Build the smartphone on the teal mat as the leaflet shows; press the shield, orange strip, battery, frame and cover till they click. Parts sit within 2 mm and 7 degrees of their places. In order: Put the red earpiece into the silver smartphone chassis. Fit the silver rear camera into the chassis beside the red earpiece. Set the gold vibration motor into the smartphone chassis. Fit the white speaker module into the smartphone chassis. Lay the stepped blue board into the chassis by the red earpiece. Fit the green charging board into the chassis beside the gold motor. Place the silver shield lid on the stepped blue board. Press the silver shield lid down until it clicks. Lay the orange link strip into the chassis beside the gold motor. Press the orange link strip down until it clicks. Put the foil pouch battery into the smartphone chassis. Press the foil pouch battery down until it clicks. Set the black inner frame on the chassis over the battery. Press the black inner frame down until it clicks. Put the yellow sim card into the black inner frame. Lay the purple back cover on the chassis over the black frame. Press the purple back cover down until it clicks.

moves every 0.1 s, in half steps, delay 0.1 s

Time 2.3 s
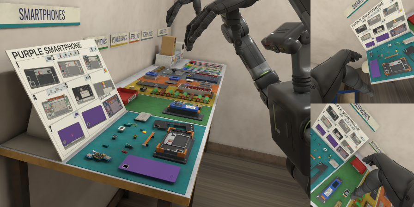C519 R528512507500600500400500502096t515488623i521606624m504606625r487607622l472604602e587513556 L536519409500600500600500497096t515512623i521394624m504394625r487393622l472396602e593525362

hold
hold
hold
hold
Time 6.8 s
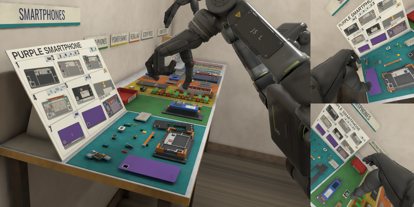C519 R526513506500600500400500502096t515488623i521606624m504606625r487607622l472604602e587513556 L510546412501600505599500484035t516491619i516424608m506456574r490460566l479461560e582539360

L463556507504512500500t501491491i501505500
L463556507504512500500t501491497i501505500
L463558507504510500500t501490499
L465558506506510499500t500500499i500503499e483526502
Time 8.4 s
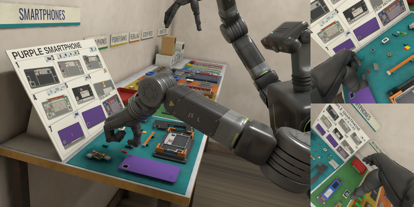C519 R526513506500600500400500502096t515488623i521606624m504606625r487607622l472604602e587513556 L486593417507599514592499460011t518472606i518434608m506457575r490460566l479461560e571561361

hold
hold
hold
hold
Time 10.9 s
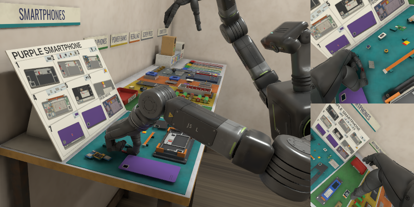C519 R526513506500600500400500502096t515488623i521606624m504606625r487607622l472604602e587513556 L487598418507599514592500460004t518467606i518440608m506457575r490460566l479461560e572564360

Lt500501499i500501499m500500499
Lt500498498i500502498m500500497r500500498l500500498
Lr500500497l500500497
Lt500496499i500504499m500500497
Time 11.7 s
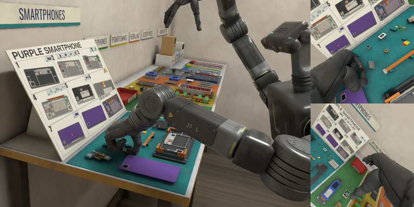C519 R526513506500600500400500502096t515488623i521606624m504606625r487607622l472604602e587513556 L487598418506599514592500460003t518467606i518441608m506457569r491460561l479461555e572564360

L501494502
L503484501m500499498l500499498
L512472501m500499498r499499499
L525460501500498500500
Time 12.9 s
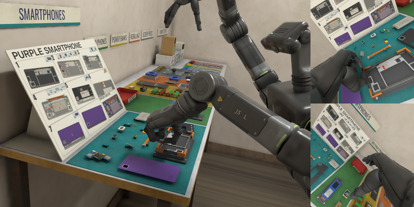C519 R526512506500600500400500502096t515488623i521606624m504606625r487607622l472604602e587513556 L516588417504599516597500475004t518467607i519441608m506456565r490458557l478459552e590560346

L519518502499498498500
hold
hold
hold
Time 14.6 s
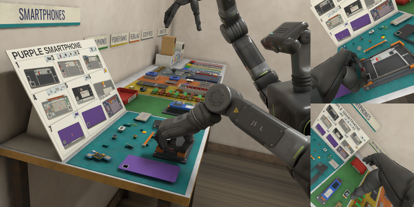C519 R526513506500600500400500502096t515488623i521606624m504606625r487607622l472604602e587513556 L519593417498598518597506478004t517467606i518440608m506456565r490458557l478459552e594563343

Lt500504501i500497500
Lt500505501
hold
Lt500505501
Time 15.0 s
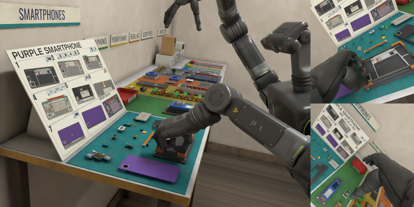C519 R526513506500600500400500502096t515488623i521606624m504606625r487607622l472604602e587513556 L519592417498598518597506478007t518469606i518437608m506456565r490458557l478459552e594563343

Lt500505501
hold
hold
hold
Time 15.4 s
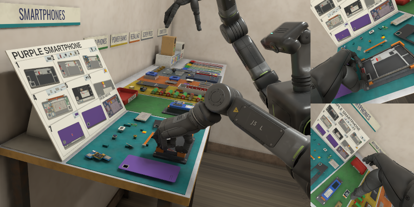C519 R526513506500600500400500502096t515488623i521606624m504606625r487607622l472604602e587513556 L519592417498598518597506478011t518472607i518437608m506456565r490458557l478459552e594563343

L503496501
L501492502e500494500
L489492505501500506500t499501500e494492505
L476494510503502510500t499499500
L466496513502502513500t500497500i500499500m500501505r500500502l500500502
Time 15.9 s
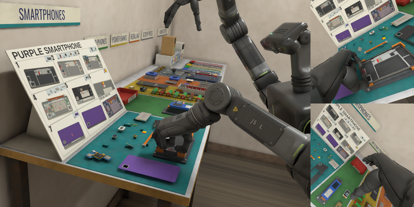C519 R526513506500600500400500502096t515488623i521606624m504606625r487607622l472604602e587513556 L517592417495598518597509478012t517473607i518437608m506456565r490458557l478459552e593562344

L468498512501502511500t500497500i499499500m500500506r500503504l500500503
L479500508502500508500m500500506r500501506l500501503
Lm500500505l500500503
L501502502r500499503l501502503
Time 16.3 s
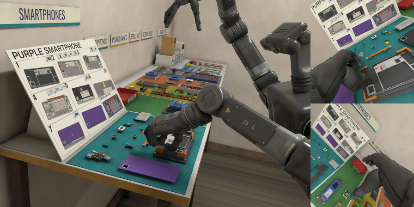C519 R526513506500600500400500502096t515488623i521606624m504606625r487607622l472604602e587513556 L512592419490598519596514477009t517470607i517436608m506456572r490460563l478459556e591563345

Lr500500502l501502503
L504500500r500500502l501501502
hold
L507500501
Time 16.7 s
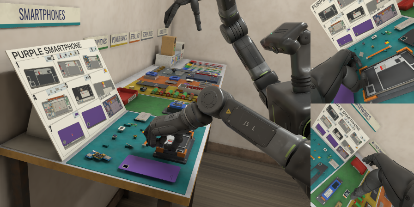C519 R526513506500600500400500502096t515488623i521606624m504606625r487607622l472604602e587513556 L512592419490598519596514477008t517470606i517436608m506457574r490459566l479461559e591563345

Lt500501500
L504498500
hold
L503492501i500500499
L501488502
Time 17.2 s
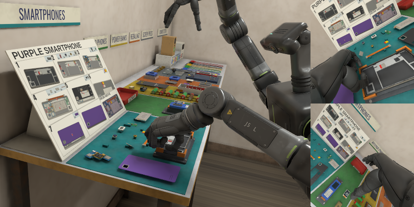C519 R526513506500600500400500502096t515488623i521606624m504606625r487607622l472604602e587513556 L513593419490598519596514477009t518470606i517436608m506457574r490459566l479461559e592563344

L501486502
L501488502
hold
L504494503
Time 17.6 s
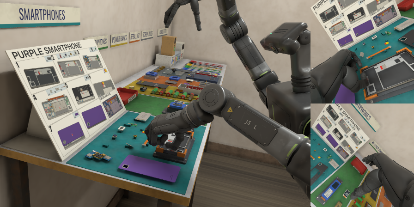C519 R526512506500600500400500502096t515488623i521606624m504606625r487607622l472604602e587513556 L513591419490598519596514477009t518470606i518436607m506457574r490459566l479461559e591563344

Ll500500501
hold
L501498502
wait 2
L501500502
hold
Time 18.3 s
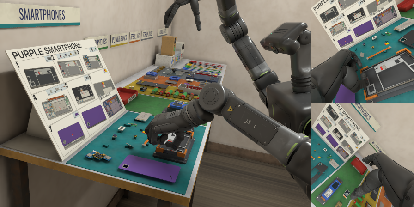C519 R526513506500600500400500502096t515488623i521606624m504606625r487607622l472604602e587513556 L513590419490598519596514477009t518470606i518436607m506457574r490459566l479461560e591563345

hold
hold
L490484507499498498500
L474472515498496496500
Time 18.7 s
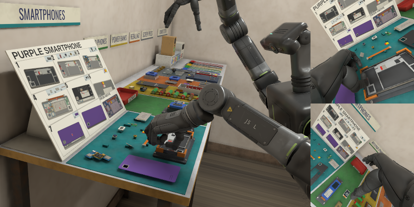C519 R526513506500600500400500502096t515488623i521606624m504606625r487607622l472604602e587513556 L512590419491598519597514478009t518470606i518436607m506457574r490459566l479461560e591562345

L441468530497490495500
L414478543496486493500e420466567
L396488552497482490500e409466586
L393498554496480488500e409472600
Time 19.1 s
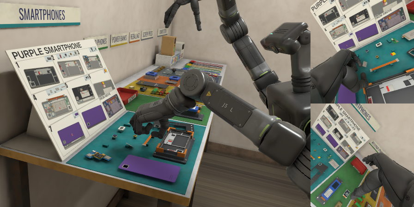C519 R526513506500600500400500502096t515488623i521606624m504606625r487607622l472604602e587513556 L497586426495598517599508485009t518470606i518436607m506457574r490459566l479461560e576556357

L400512551496480488500e418488600
L413522544495482491500e434496592
L440528528498488496500
L465528515
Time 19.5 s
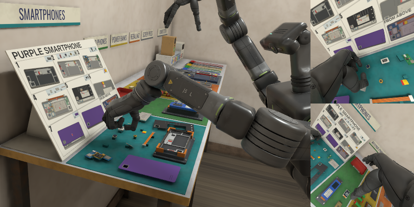C519 R526513506500600500400500502096t515488623i521606624m504606625r487607622l472604602e587513556 L479590435500599515600500497009t518470606i518436607m506456574r490459566l479461560e563555374

L488518504
L498506501500498500500
hold
L503498501500500500500
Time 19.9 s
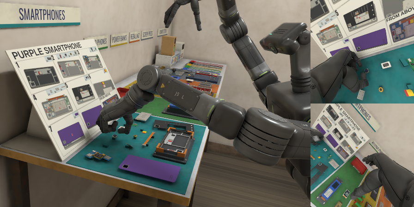C519 R526512506500600500400500502096t515488623i521606624m504606625r487607622l472604602e587513556 L477592435500599515600500498009t518470606i518436607m506456574r490459566l479461560e562556376

hold
L504500503
L503504505
L503510510
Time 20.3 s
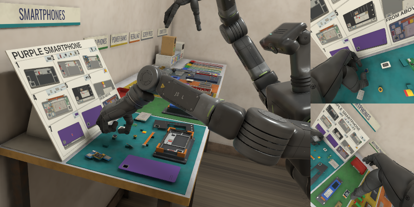C519 R526513506500600500400500502096t515488623i521606624m504606625r487607622l472604602e587513556 L477593435500599515600501498009t518470606i518436607m506456574r490459566l479461560e562556375

L503516510
L502516508
L502512504
L503504501
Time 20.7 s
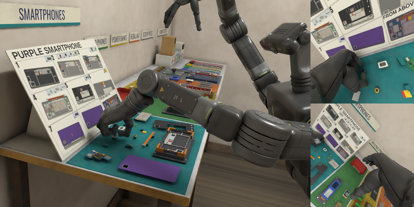C519 R526513506500600500400500502096t515488623i521606624m504606625r487607622l472604602e587513556 L477596437500599515600500497009t518470606i518436607m506456574r490459566l479461560e561558376

hold
L502498499
Lt500497500i500502500
Lt500495500i501505500
hold
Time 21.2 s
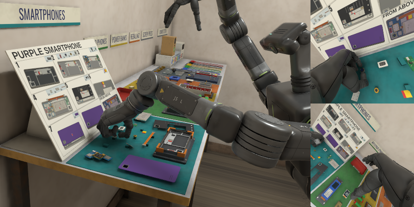C519 R526513506500600500400500502096t515488623i521606624m504606625r487607622l472604602e587513556 L478597437500599515600501498007t518469606i518437608m506457574r490459566l479461560e561558376

Li500505500
Li500505500
Lt500499500i500505500
Lt500501499i500501499
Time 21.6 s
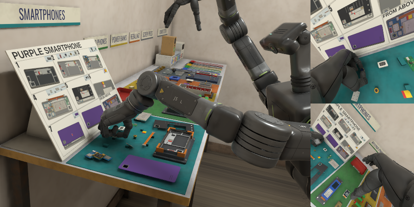C519 R526513506500600500400500502096t515488623i521606624m504606625r487607622l472604602e587513556 L478597437500599515600501498002t517466607i518442608m506457574r490459566l479461560e561558376

Lt501498498i501502498m500500498r500500498l500500498
Lm500500497r500500497l501500497
Lt500496499i500504499m500500497r500500497
Lm500500497r500500497l501500497
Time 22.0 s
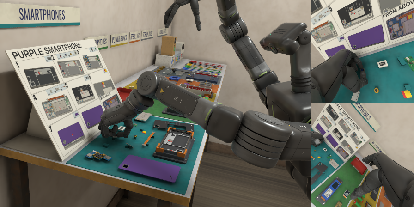C519 R526513506500600500400500502096t515488623i521606624m504606625r487607622l472604602e587513556 L477597437500599515600500498002t518466606i519442608m506456571r490459564l479461558e561558376

Lt500496498m500500497r500500497
Li501504498m500500497r500500497l500500498
Lm500500497r500500497l500500498
hold
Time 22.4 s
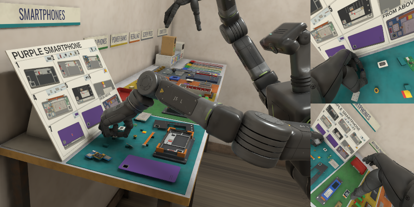C519 R526513506500600500400500502096t515488623i521606624m504606625r487607622l472604602e587513556 L478597437500599515600501498002t518466606i518443608m507456568r490460560l479461555e561558376

Lt500496498m500499498r500499498l500499498
hold
L504498498
Lm500500499r499499499l500499499
hold
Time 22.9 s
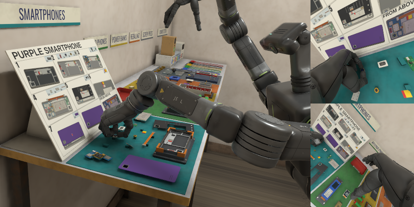C519 R526513506500600500400500502096t515488623i521606624m504606625r487607622l472604602e587513556 L478597436500599515600501498002t518466606i519443608m507455565r490458557l478459552e561558375

hold
L504488500
L508478498501498502500
L523468493500486504500
L542466486500474504500
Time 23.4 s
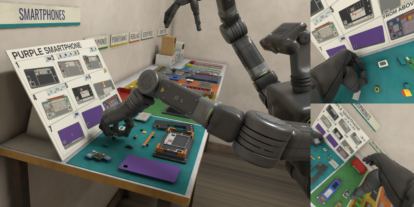C519 R526513506500600500400500502096t515488623i521606624m504606625r487607622l472604602e587513556 L478594436499599515600501499002t518466606i519443608m507456564r490458557l478459552e562556374

L558470477499460507500e525470474
L565476474498450510500e526468476
L571480473498442510500e521468485
L574486474497440508500
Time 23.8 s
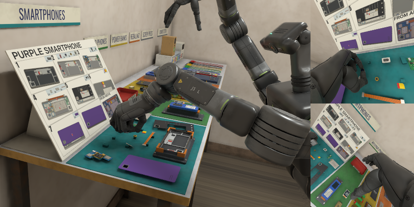C519 R526512506500600500400500502096t515488623i521606624m504606625r487607622l472604602e587513556 L489589432489599513596507528002t518466606i519443608m507456564r490458557l478459552e568550369

L573488472496440509500
L576492473493438508500
L576492473493438508500e497472521
L575496476492438506500e499456530
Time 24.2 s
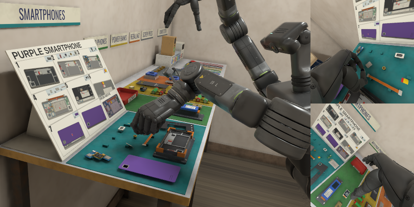C519 R526513506500600500400500502096t515488623i521606624m504606625r487607622l472604602e587513556 L504587426479598504575514564002t518466606i519443608m507456564r490458557l478459552e569546370

L574498474492438506500e505438540
L572502475491440505500e509428549
L570504474490444503500e512430550
L563510477490450503500e508444547
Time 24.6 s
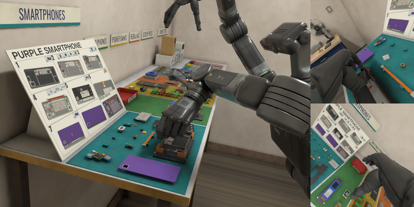C519 R526513506500600500400500502096t515488623i521606624m504606625r487607622l472604602e587513556 L518587420475596489543521588002t518466606i519443608m507456564r490458557l478459552e571533377

L546516484494466501500e504466534
L529520490497482499500e500484522
L513514495
L504504500499498498500
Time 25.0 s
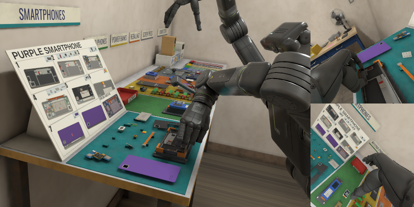C519 R526513506500600500400500502096t515488623i521606624m504606625r487607622l472604602e587513556 L526591416477595481524525594002t518466606i519443608m507456564r490458557l478459552e572528381

hold
hold
L502498499
L502500499
L502504499501498502500e502494504
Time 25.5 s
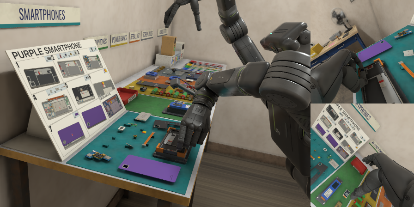C519 R526513506500600500400500502096t515488623i521606624m504606625r487607622l472604602e587513556 L526591416478595480524525594002t518466606i519443608m507456564r490458557l478459552e572528382

L503506501502498504500e503490510
L503506501e505486511
L503504501e504490507
hold
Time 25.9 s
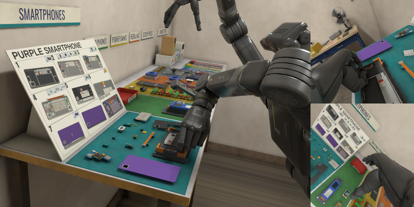C519 R526513506500600500400500502096t515488623i521606624m504606625r487607622l472604602e587513556 L526593416476595481522525594002t518466606i519443608m507456564r490458557l478459552e573526383

hold
hold
Lt500497499i500503498
Lt500499500i500501500
Lt500501500i500499500
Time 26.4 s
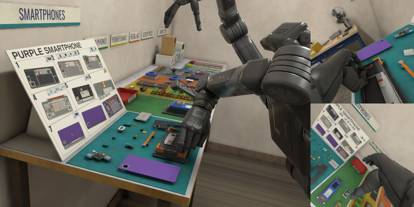C519 R526513506500600500400500502096t515488623i521606624m504606625r487607622l472604602e587513556 L526593417476595481522525594002t518466607i518443608m507456564r490458557l478459552e573526384

Lt500502500
Lt500503500i500498500
Lt500503500i500497500
Lt500503500
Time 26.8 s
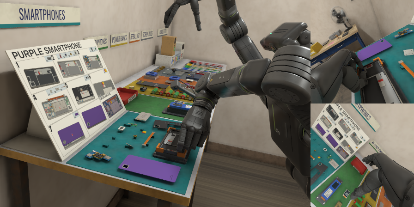C519 R526513506500600500400500502096t515488623i521606624m504606625r487607622l472604602e587513556 L526593416476595481522524594004t518468606i518441608m507456564r490458557l478459552e573526383

Lt500503501
Lt500503501
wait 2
L497488504
L491476509502500499500t500503501i500499500
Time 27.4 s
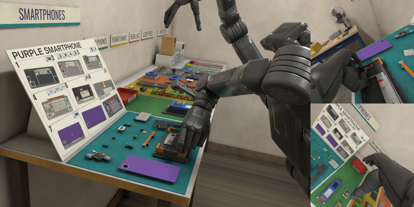C519 R526513506500600500400500502096t515488623i521606624m504606625r487607622l472604602e587513556 L526593416476595481522524594008t518470606i519439608m507456564r490458557l478459552e573526383

L470468524506500499500t500501501i500498500m500500502r500500502l500500501
L448470540512500496500t500498500i499498500m500501505r500501504l501502503
L429478554515500495500m500500506l501502505
L421488560517500494500m500500506l500500503e467514555
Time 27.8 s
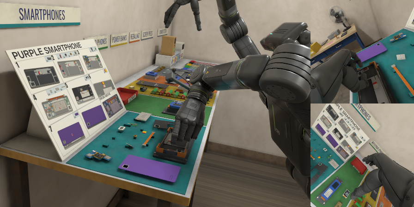C519 R526512506500600500400500502096t515488623i521606624m504606625r487607622l472604602e587513556 L518587422478597486523519596009t518471607i518437608m507456568r490459560l479460554e570526389

L419496561519502493500m500500505r500500502l500500503
L422502559519502493500t500499500m500500502r500500502l500500503
L430512553518500495500m500500502r500500502l501501503
L442520545514500497500r500500502
